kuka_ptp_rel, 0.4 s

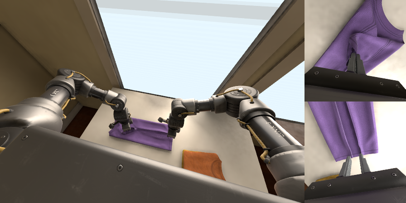R joints 73 4 -115 99 -66 -21 -85, 378 -45 82, 0 0 -100, 100 1 0, 24. L joints 69 37 -119 112 -56 -31 101, 352 261 53, 0 0 -100, 85 52 0, 2. Torso joints 879. Base. Head 14 54. Camera 121 18 785, 56 14 -81, 25 -97 0

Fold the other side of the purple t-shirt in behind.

L: PTP_REL {A1 -0.62, A2 -1.25, A3 -0.73, A4 2.12, A5 -1.42, A6 -5.22, A7 3.70}
L: GRIP(3.3)
